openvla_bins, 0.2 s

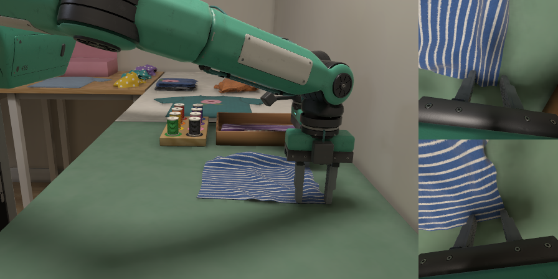R 191 103 715, -1 96 29, 100 3 -6, 42. L 217 43 908, -1 95 30, 2 -30 95, 42. Base. Camera 321, 1 -96 -29

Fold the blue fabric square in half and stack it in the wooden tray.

131 128 128 129 128 127 98 128 126 131 128 128 128 97 128 128 128
